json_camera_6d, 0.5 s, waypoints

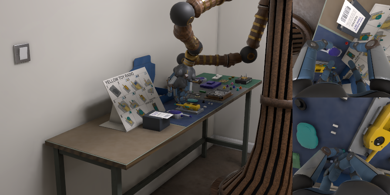R 231 33 2571, 0 96 28, -85 15 -50, 3, tips 0 -5 173, -27 0 109, 2 18 182, 16 0 141. L 169 -22 2242, -33 88 35, -72 0 -69, 80, tips 0 50 179, 50 0 179, 0 -50 179, -50 0 179. Base. Camera 783, -1 -96 -28
{"right": {"position": [0.231, 0.033, 2.571], "rotation": [0.521, 0.240, -0.819, -0.854, 0.147, -0.500], "gripper": 0.003, "thumb": [0.000, -0.005, 0.173], "index": [-0.027, 0.000, 0.109], "middle": [0.002, 0.018, 0.182], "ring": [0.016, 0.000, 0.141]}, "left": {"position": [0.169, -0.022, 2.242], "rotation": [0.610, 0.482, -0.630, -0.720, 0.005, -0.694], "gripper": 0.080, "thumb": [0.000, 0.050, 0.179], "index": [0.050, 0.000, 0.179], "middle": [0.000, -0.050, 0.179], "ring": [-0.050, 0.000, 0.179]}, "base": [0.000, 0.000, 0.000]}

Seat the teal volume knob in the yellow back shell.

{"right": {"position": [0.220, 0.032, 2.582], "rotation": [0.519, 0.241, -0.820, -0.855, 0.150, -0.497], "gripper": 0.000, "thumb": [0.000, -0.005, 0.174], "index": [-0.026, 0.000, 0.113], "middle": [0.003, 0.014, 0.181], "ring": [0.019, 0.000, 0.136]}, "left": {"position": [0.169, -0.022, 2.242], "rotation": [0.610, 0.481, -0.630, -0.720, 0.005, -0.694], "gripper": 0.079, "thumb": [0.000, 0.049, 0.179], "index": [0.049, 0.001, 0.179], "middle": [0.000, -0.049, 0.179], "ring": [-0.050, 0.000, 0.179]}, "base": [0.000, 0.000, 0.000]}
